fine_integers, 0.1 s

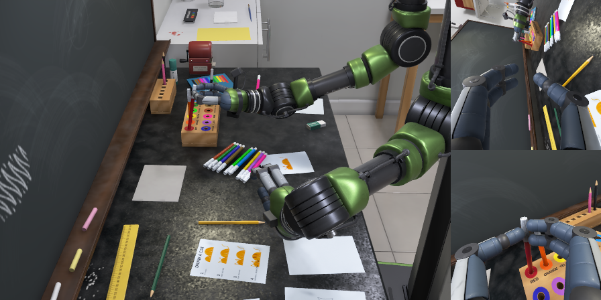R 592 -139 148, 98 -21 4, -20 -96 -20, 3, tips 0 -10 129, 12 9 130, -12 10 130. L 377 262 157, 46 -87 -15, -14 10 -99, 22, tips 0 20 146, 12 -19 147, -12 -18 146. Base. Camera 326 1044 734, 13 -83 -54, -99 -14 -2
59233,-13893,14814,21188,-4394,22621,308,0,-1040,12936,1151,947,12978,-1151,1008,12976,37654,26204,15676,-6083,21135,-18482,2181,0,2014,14555,1152,-1906,14695,-1151,-1847,14634,0,0,0

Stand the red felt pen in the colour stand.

59484,-13570,14816,21401,-4000,22296,12,0,-795,12831,1151,822,12939,-1151,710,12792,37639,26210,15679,-6080,21139,-18475,2166,0,1940,14562,1151,-1894,14700,-1151,-1859,14629,4,2,1
